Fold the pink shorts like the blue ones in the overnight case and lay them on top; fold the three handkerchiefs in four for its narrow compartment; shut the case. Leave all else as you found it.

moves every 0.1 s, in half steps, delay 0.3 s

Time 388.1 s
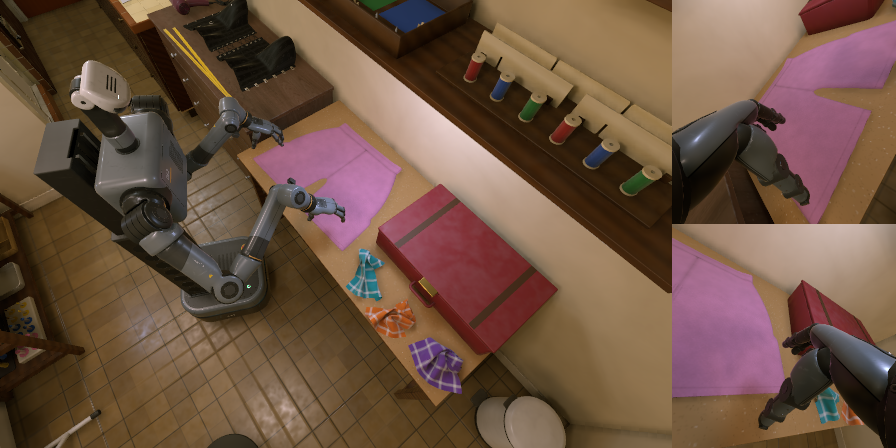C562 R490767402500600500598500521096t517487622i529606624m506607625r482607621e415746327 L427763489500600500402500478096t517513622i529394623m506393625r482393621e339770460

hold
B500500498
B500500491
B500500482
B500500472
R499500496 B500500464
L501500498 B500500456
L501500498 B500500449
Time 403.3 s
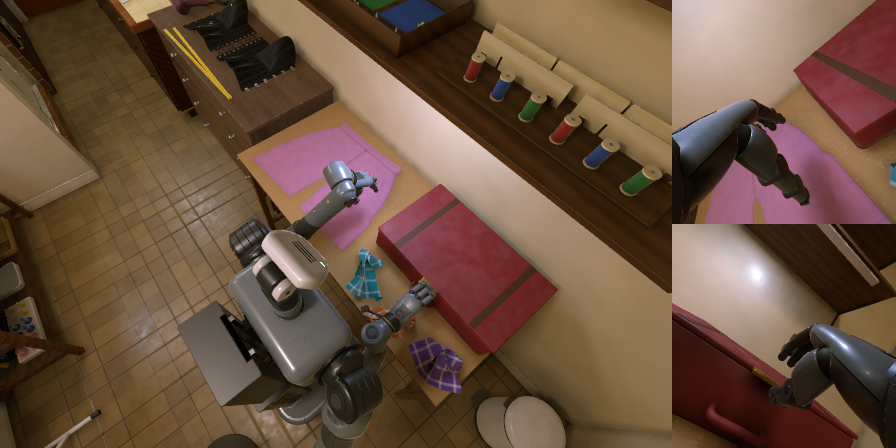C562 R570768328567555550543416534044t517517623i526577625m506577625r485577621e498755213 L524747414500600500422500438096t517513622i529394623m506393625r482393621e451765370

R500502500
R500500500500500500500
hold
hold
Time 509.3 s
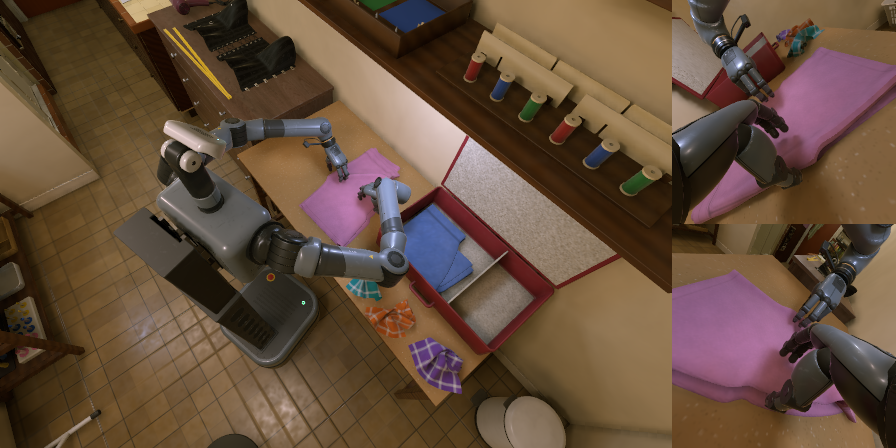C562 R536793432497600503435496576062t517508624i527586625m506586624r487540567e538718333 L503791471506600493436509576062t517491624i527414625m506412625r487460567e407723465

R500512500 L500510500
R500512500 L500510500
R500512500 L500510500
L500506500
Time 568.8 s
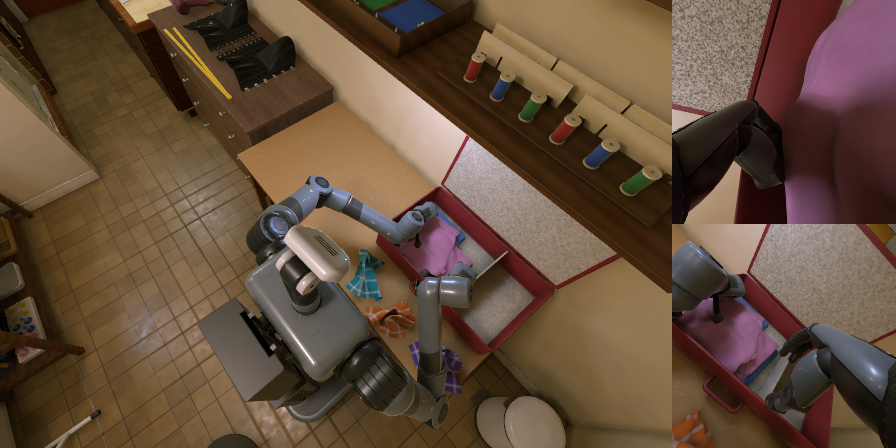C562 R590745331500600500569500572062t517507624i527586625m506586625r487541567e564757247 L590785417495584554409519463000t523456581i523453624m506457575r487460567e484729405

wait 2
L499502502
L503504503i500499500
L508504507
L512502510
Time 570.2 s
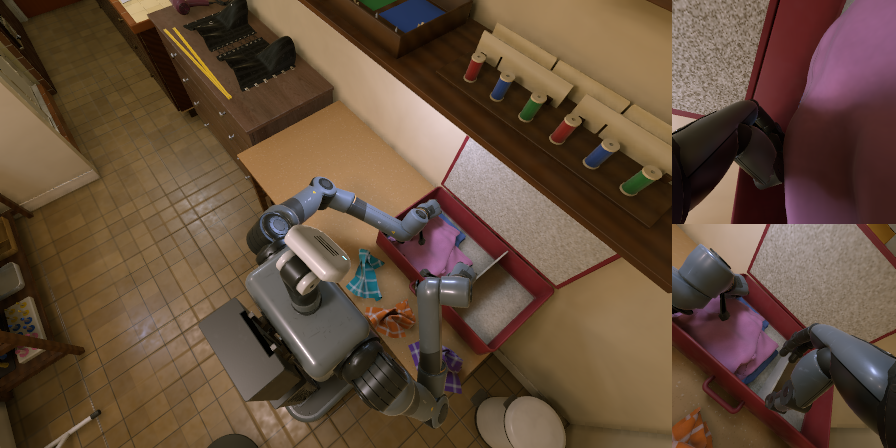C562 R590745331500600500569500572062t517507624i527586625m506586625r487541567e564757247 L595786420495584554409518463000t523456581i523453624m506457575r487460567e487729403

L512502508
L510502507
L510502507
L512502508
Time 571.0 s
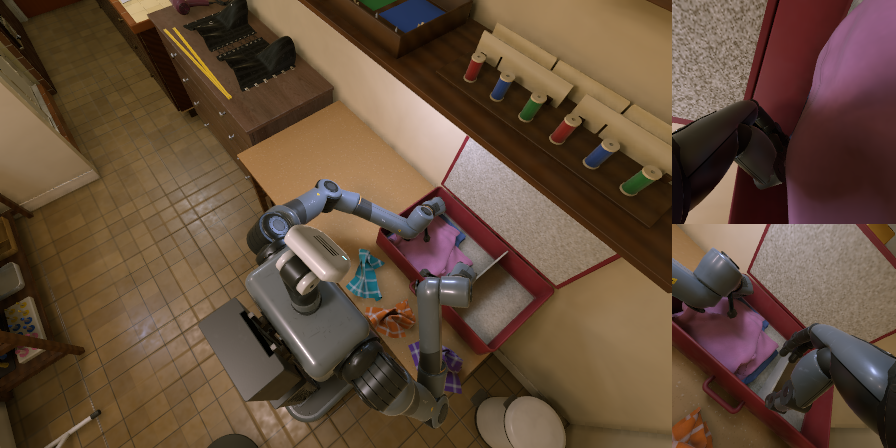C562 R590745331500600500569500572062t517507624i527586625m506586625r487541567e564757247 L600786423495584554409518463000t523456581i524452624m506457575r487460567e491729401

L510502507
L512504508
L512504510i500499500
L512502510
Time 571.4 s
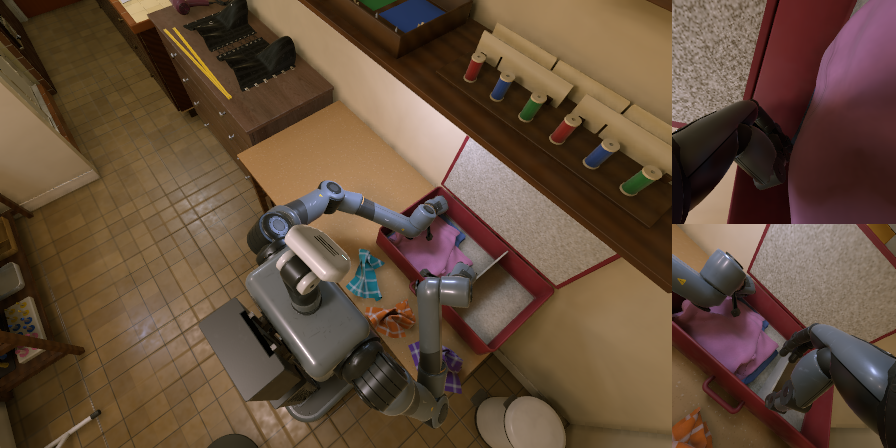C562 R590745331500600500569500572062t517507624i527586625m506586625r487541567e564757247 L602787425495584554409518463000t523457581i523453624m506457575r487460567e494729399

L512502508
Li500498501
L501502502i500497501
hold
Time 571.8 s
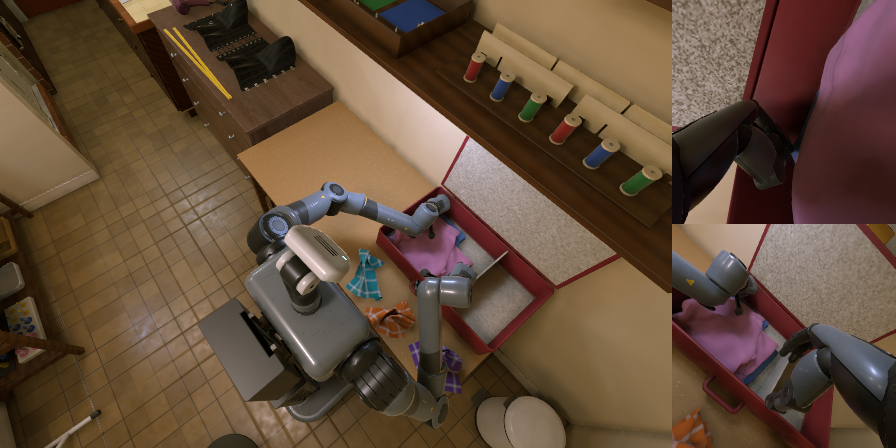C562 R590745331500600500569500572062t517507624i527586625m506586625r487541567e564757247 L605787427495584554409518463000t523457581i523454624m506457575r487460567e496729398

Li500498500
Rt500504500i500497500m500497500 L500500500
Rt500506500i500495500m500495500 L501486498
Ri500495500m500495500 L501468496i500497501
Rt500505500i500498500m500498500r500500499 L499458496i500499501
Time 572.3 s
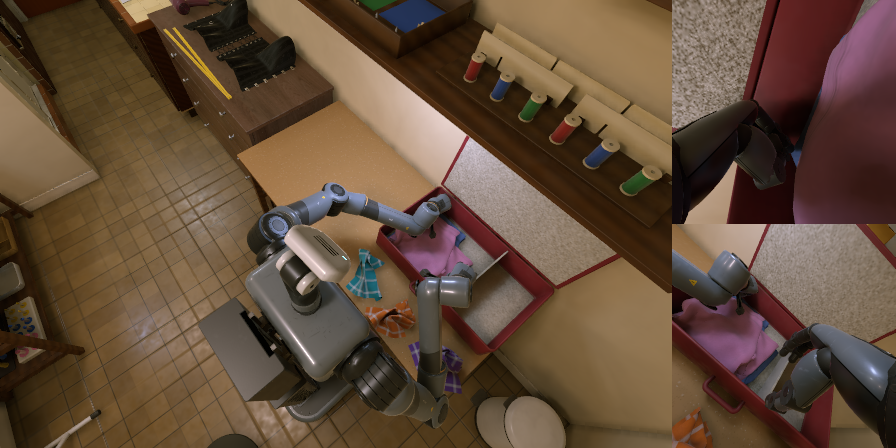C562 R590745331500600500569500572062t517507624i527586625m506586625r487541567e564757247 L606787427495584554409518463000t523457581i523453624m506457575r487460567e497729397

Rt500514499i500494500m500494499r500500497 L499458496
Rt500502500i500498500m500498500r500499500 L501460496i500501500
Rt500497500i500499500m500501500 L501460496i500501500
Ri500502500m500502500 L501458496
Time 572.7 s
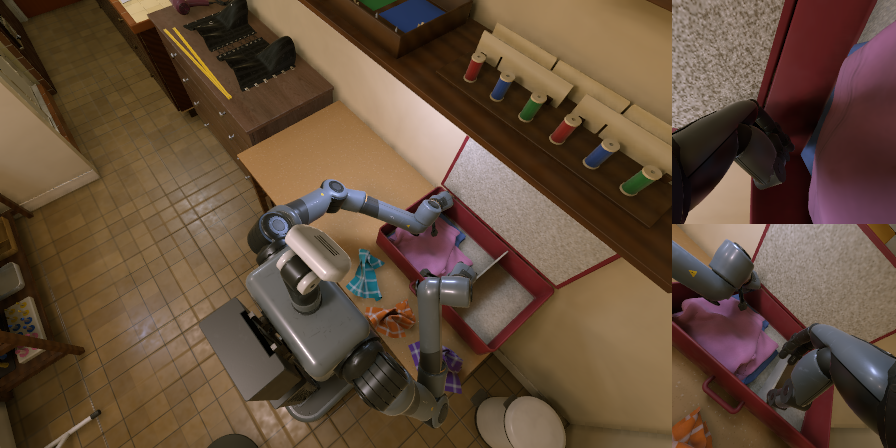C562 R590745331500600500569500572050t517514624i527581625m506581625r487541566e564757247 L605780426495584554409518463000t523456581i524452624m506457575r487460567e496727399

L495458494498500499500e494480515
L468458495490502499500e463480535
L440458493480504496500e430486548
L426458495476504495500e415488548
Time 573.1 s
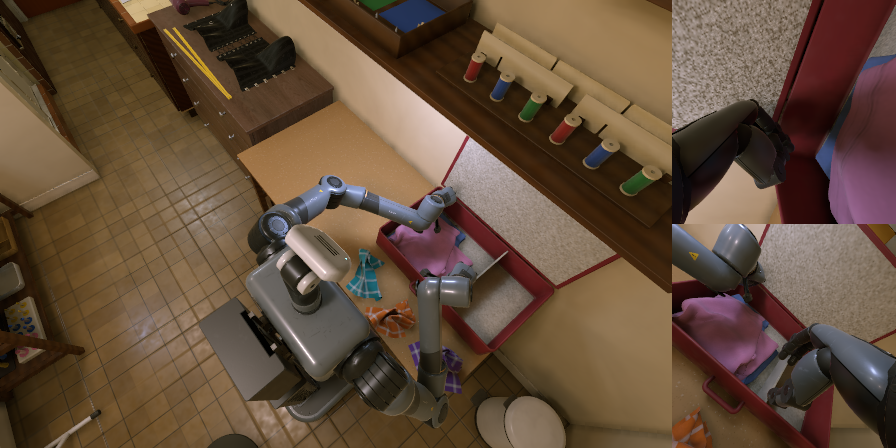C562 R590745331500600500569500572049t517515624i527579625m506580624r487540567e564757247 L605771425495584554409518463000t523456581i524452624m506457575r487460567e495724401

L424456495474504495500e415484542
L425456493474506495500e412480537
L427456493476506495500
L427456493474506495500
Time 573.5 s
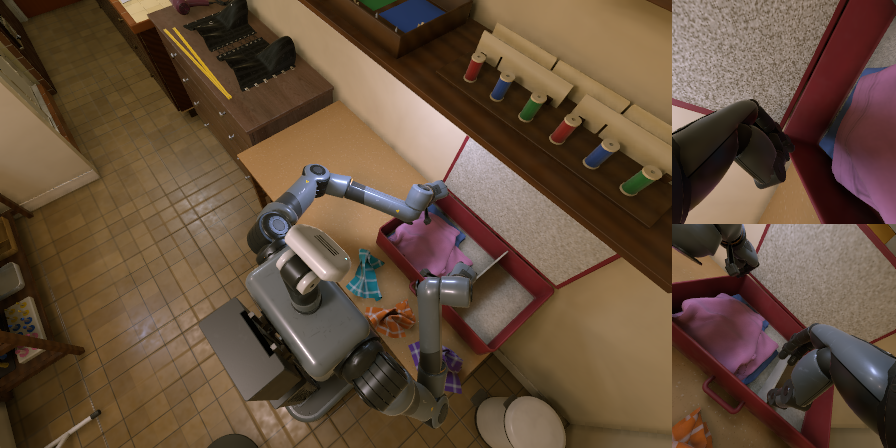C562 R590745331500600500569500572049t517514624i527580625m506580624r487540567e564756247 L593762423500591542408517464000t523456581i524452624m506457575r487460567e482720410

R501500504 L426458495474506495500
R502502530500498500500 L416472501481510501500
R505506554501496502500 L408488507486514504500
R508508567501496502500 L405494510486516506500
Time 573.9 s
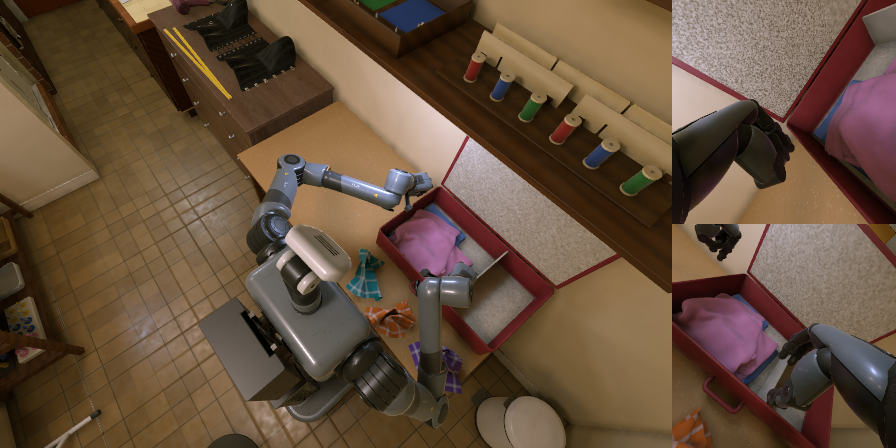C562 R590745331500600500569500572049t517514624i527580625m506580624r487540567e564757247 L577752422506597525407515466000t523456581i524452624m506457575r487460567e463716417

R507508569502496501500 L403494511488518507500
R506508564504494501500 L403494511488518507500
R506508564504494501500 L403494511488516507500
R508508565504496501500 L404492509488516505500
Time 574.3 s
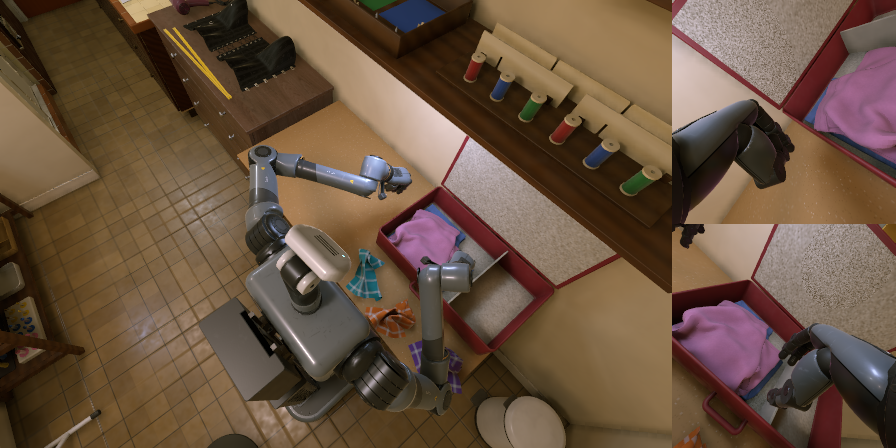C562 R591747343498600500567501574049t517514624i527580625m506580624r487540567e568755254 L557749423506599514404509475000t523456581i524452624m506457575r487460567e442707418

R508508567503496503500 L403492511488516505500
R508508567501496502500 L404494514488516507500
R508510565502494501500 L409494513488516505500
R504516564504494501500 L444496507
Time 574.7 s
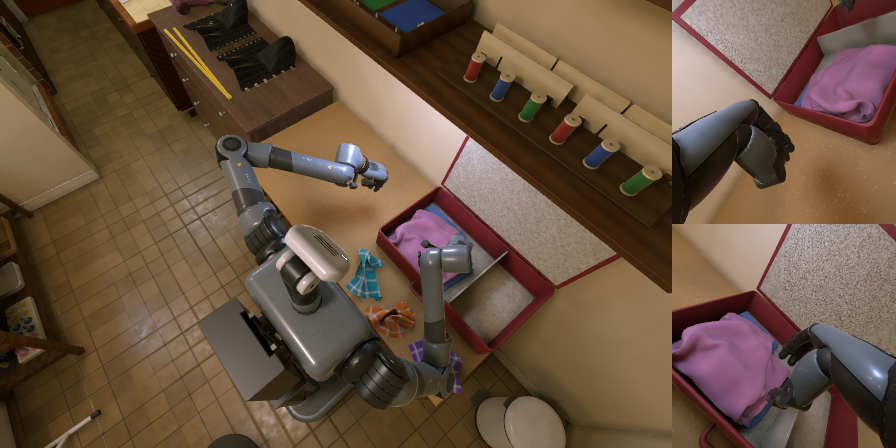C562 R593748358497600502565500576049t517514624i527580625m506580624r487540567e571753264 L536748424503600506401504488000t523456581i524452624m506457575r487460567e423690412

R501522561505496504500 L479498502
R500524563505496506500 L493500502
R500524563505494504500 L495500503
R499524560505494504500 L495500503
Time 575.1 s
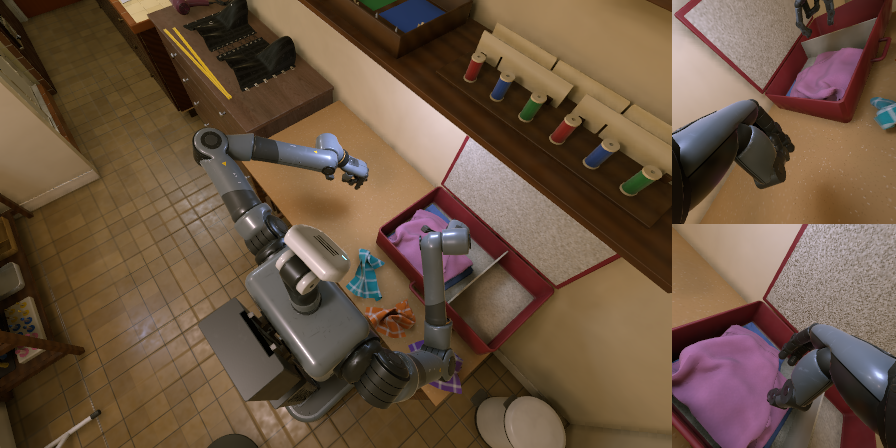C562 R594751372495600503561501579049t517514624i527580625m506580624r487540567e572751274 L520748426501600501400501497000t523456581i524452624m506457575r487460567e414673402

R499524560505496504500 L496498501
R499524560505496504500 L494498500
R499524560505494504500 L493500502
R501524561503494503500 L495500503
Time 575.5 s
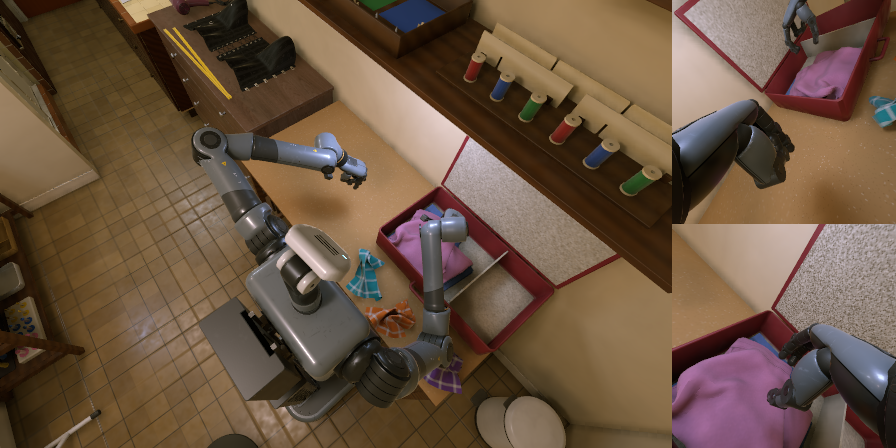C562 R594757386491599505558501581049t517514624i527580625m506580624r487540567e572749282 L519748426500600500400500497000t523456581i524452624m506457575r487460567e414671401

R501524561503496503500 L496500501
R499524562505496504500e509472534 L496500501
R498522558505496504500e512468529 L494500500
R501514532503498503500
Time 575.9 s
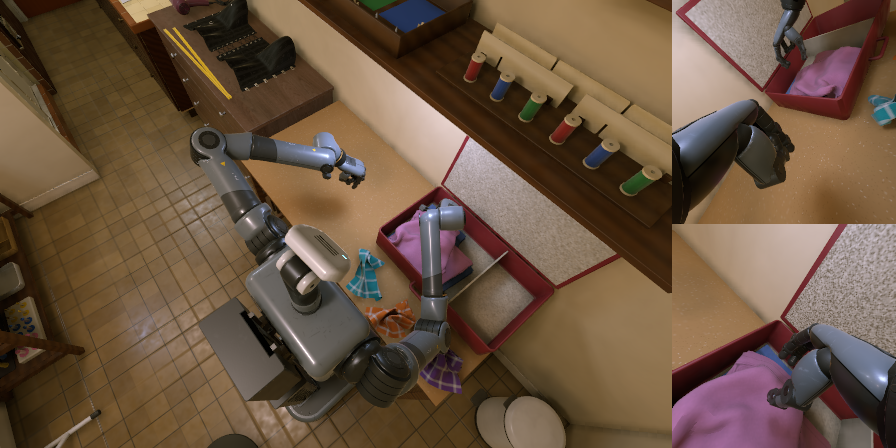C562 R594762400488599507555501584049t517514624i527580625m506580624r487540567e570745291 L518748426500600500400500497000t523456581i524452624m506457575r487460567e413670401

R501504511
hold
hold
hold
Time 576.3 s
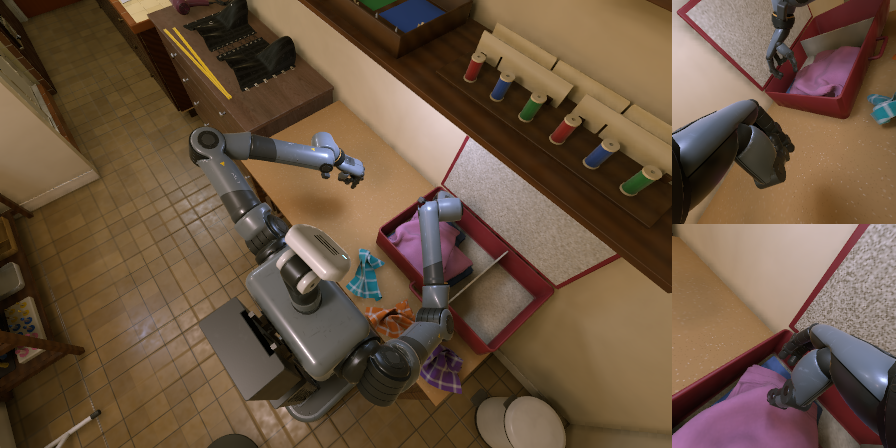C562 R593766409485599508553501585049t517514624i527580625m506580624r487540567e572740298 L517748427500600500400500497000t523456581i524452624m506457575r487460567e413669400

hold
R500512508498504501500e504490507
R499522518493508502500e508476517
R498526522491512502500e508470523
R500526523494512500500e503474524
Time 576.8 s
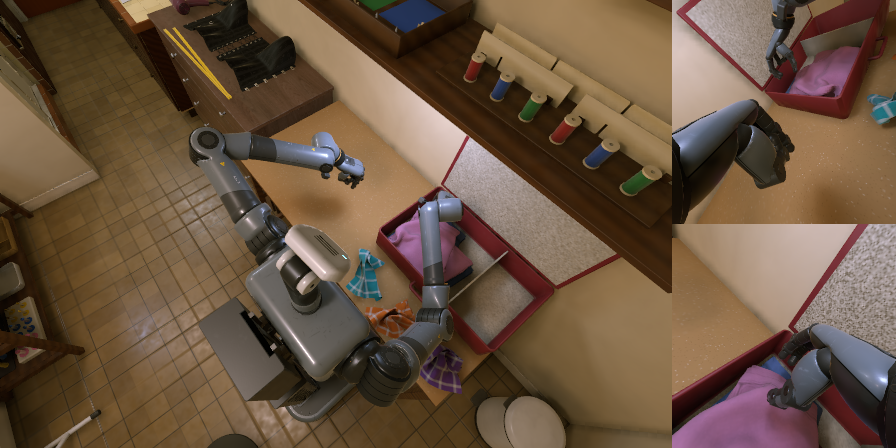C562 R593766409485598509553500585049t517514624i527580625m506580624r487540567e571740298 L517748426500600500400500497000t523456581i524452624m506457575r487460567e413669400

R500526523494512500500e494478527
R500524523493512502500
R498524522493510502500
R498524520494510500500
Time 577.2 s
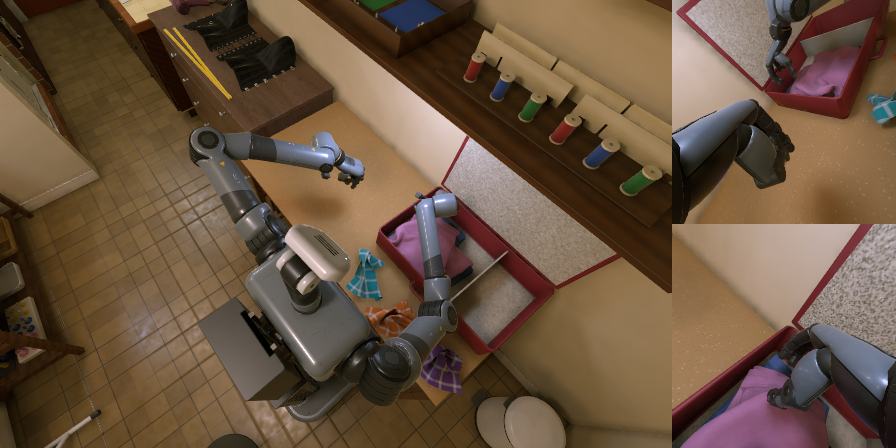C562 R593772414485599505559505580049t517514624i527580625m506580624r487540567e573734303 L517748426500600500400500497000t523456581i524452624m506457575r487460567e413669400

R500526523494512500500
R500524521493512502500
R500514513
R499504504498502499500
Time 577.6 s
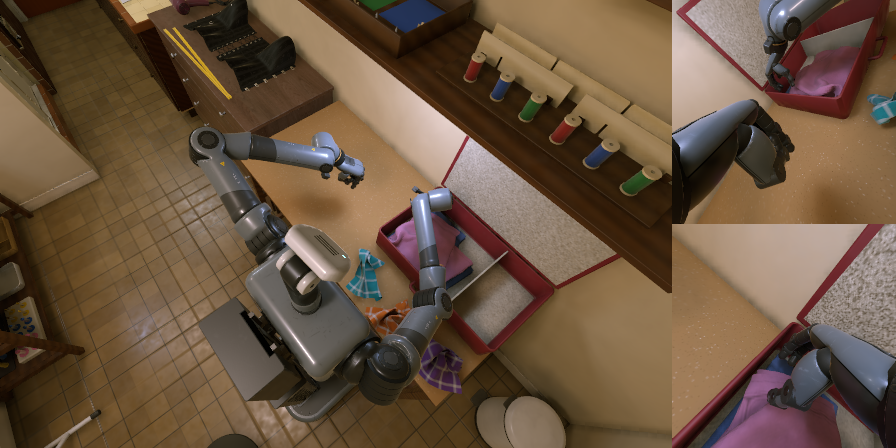C562 R593777418483599501566511575049t517514624i527580625m506580624r487540567e568730311 L517748426500600500400500497000t523456581i524452624m506457575r487460567e413669400

hold
hold
hold
hold
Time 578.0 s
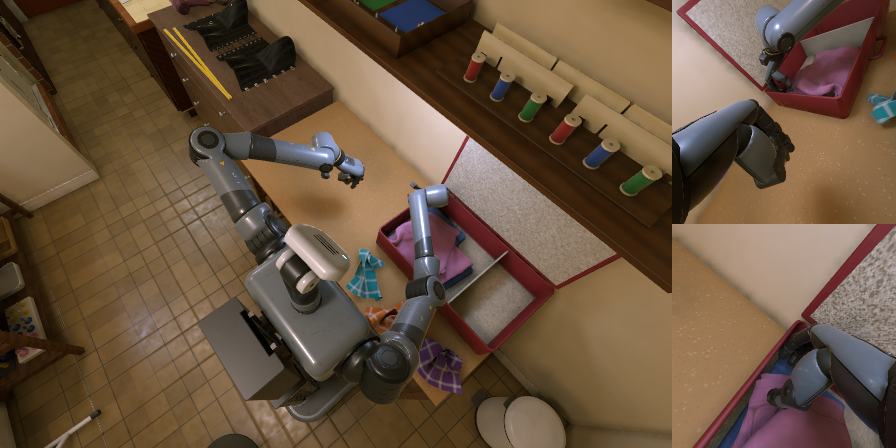C562 R593781421482598498570514570049t517514624i527580625m506580624r487540567e564727316 L517748427500600500400500497000t523456581i524452624m506457575r487460567e413669400

R500502500
R500506500
R500510500
R500510500
R500510500
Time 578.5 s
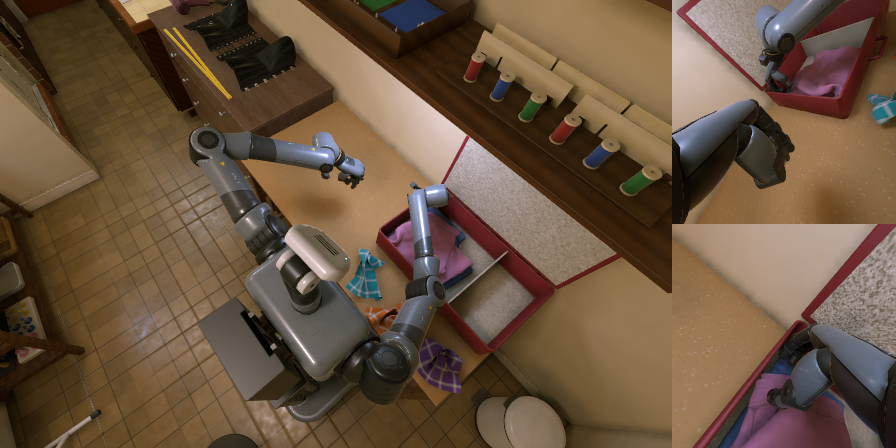C562 R593781421483598498570514570049t517514624i527580625m506580624r487540567e564727316 L517748426500600500400500497000t523456581i524452624m506457575r487460567e413669400

R500510500
R500510500
R500510500
R500510500
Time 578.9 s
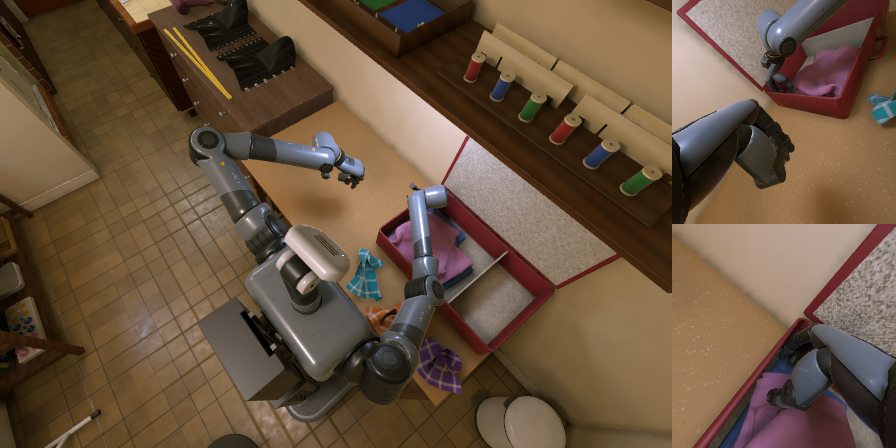C562 R593783421483598498570514570049t517514624i527580625m506580624r487540567e563727317 L517748426500600500400500497000t523456581i524452624m506457575r487460567e413669400

R500510500
R500510500
R500510500
R500510500
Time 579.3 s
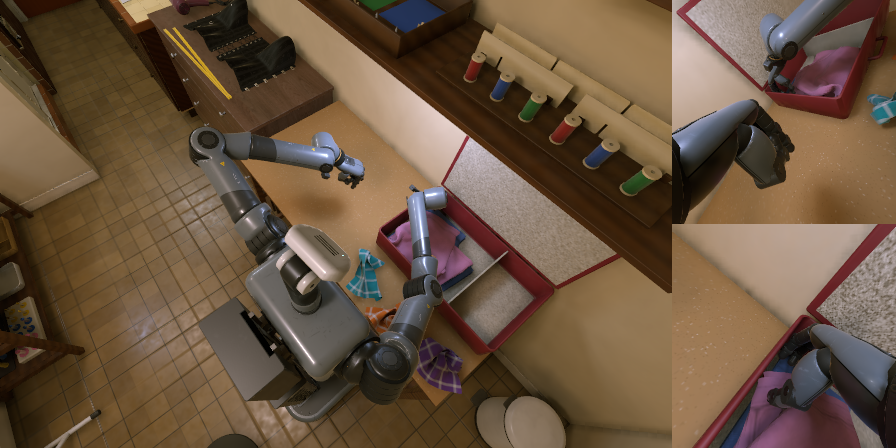C562 R593785421483598498570514570049t517514624i527580625m506580624r487540567e562727317 L517748426500600500400500497000t523456581i524452624m506457575r487460567e413669400

R500510500
R500510500
R498510499
R498510499e504498499
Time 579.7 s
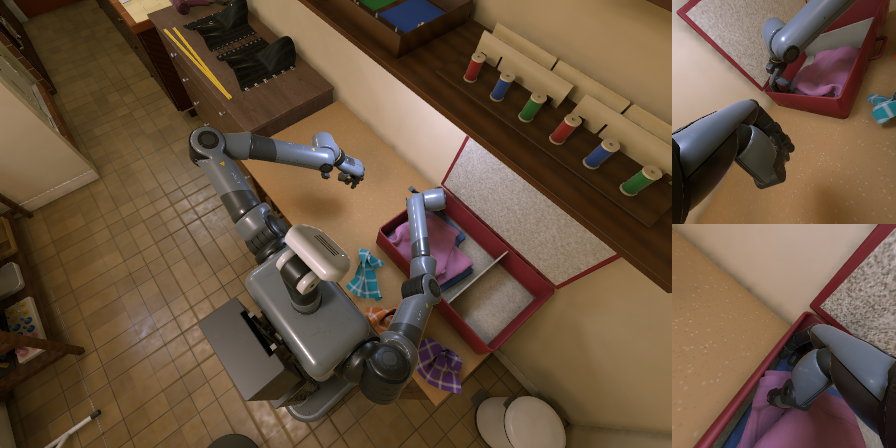C562 R593788421483598498570514570049t517514624i527580625m506580624r487540567e561727318 L517748426500600500400500497000t523456581i524452624m506457575r487460567e413669400

R500512500e506496500
R501514498500502500500m500501501e502498501
R500500500500500500500e500502500
R501498498
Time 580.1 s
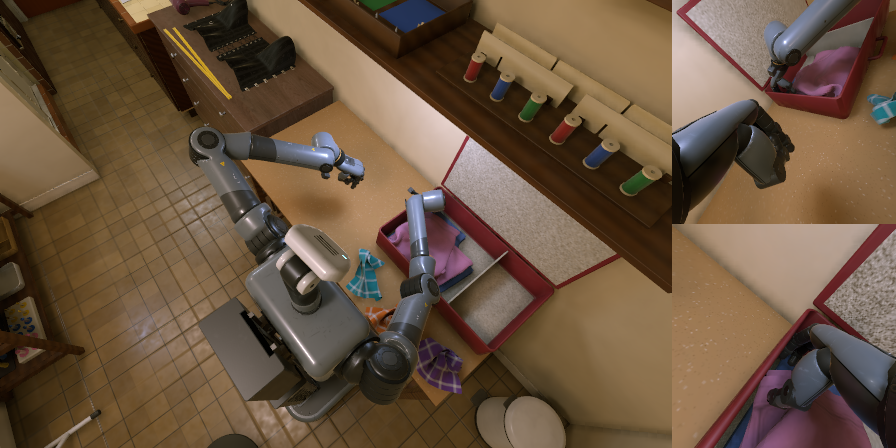C562 R593789421483599498570514571049t517514623i527580625m506579624r487540567e561727318 L517748426500600500400500497000t523456581i524452624m506457575r487460567e413669400

Rm500502501
hold
hold
hold
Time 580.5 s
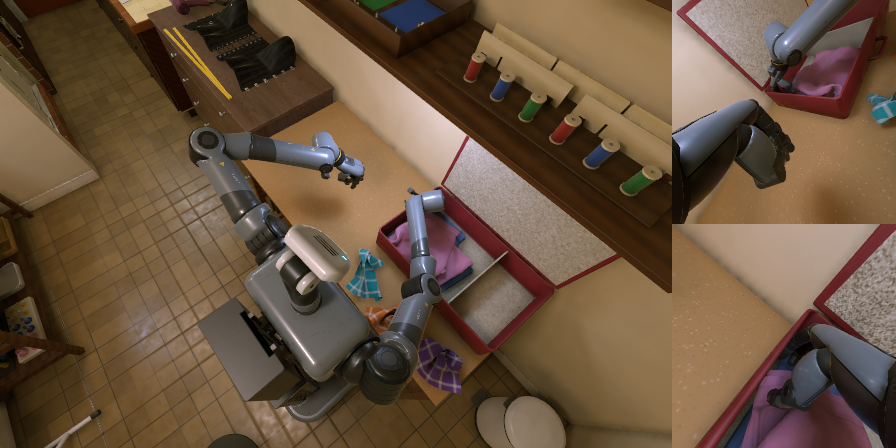C562 R593789422483599498570513571050t517513623i527580625m506579624r487540567e561727318 L517748426500600500400500497000t523456581i524452624m506457575r487460567e413670400

hold
R502504499
R502506499
Rm500502500
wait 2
Rt500503500i500497500m500498500
R499504496t500505500i500495500m500496500
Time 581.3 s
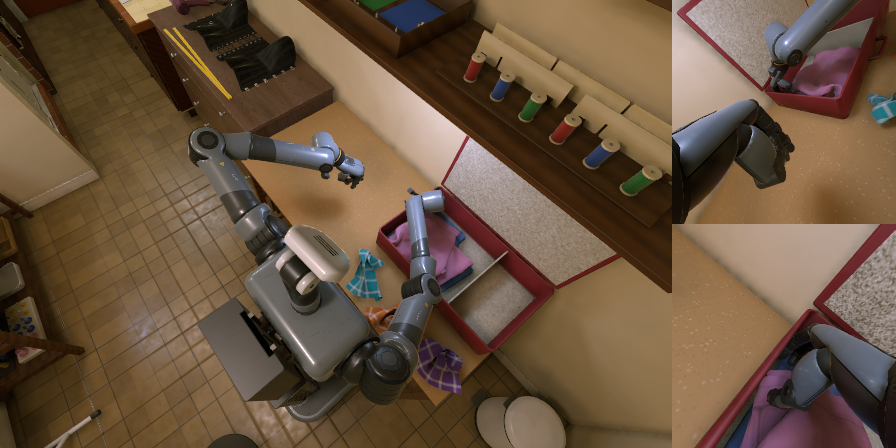C562 R593790422483599498569513571050t517514623i527580625m506580624r487540567e561727318 L517748426500600500400500497000t523456581i524452624m506457575r487460567e413669400

R497504495t500505500
R497504495499502502500t500505500i500495500m500496500
R497504495t500504500i500495500m500496501
R498504493t500504500i500495500m500496501
R498504493t500504500i500495500m500496500
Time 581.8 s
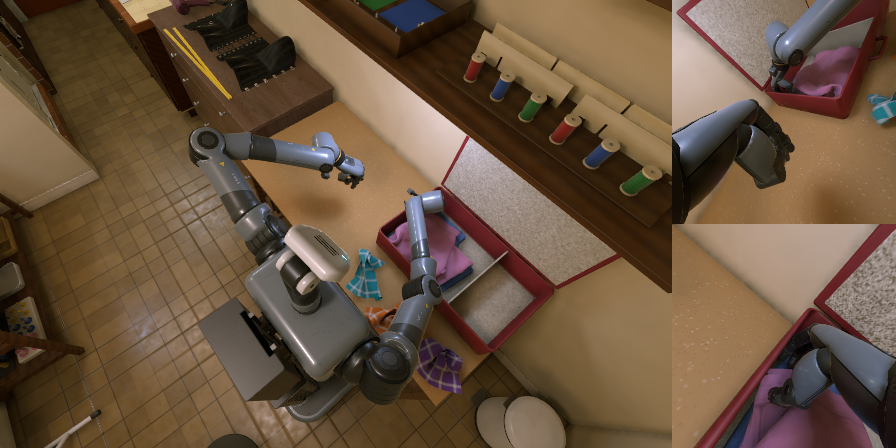C562 R592790421483599498570513571043t517517624i526575625m506576624r487540567e562728317 L517748426500600500400500497000t523456581i524452624m506457575r487460567e413669400

R495506494t500504500i500495500m500495500
R497506495t500504500i500495500m500495500
R497506495t500504500i500495500m500495500
R498506493t500504500i500495500m500495500
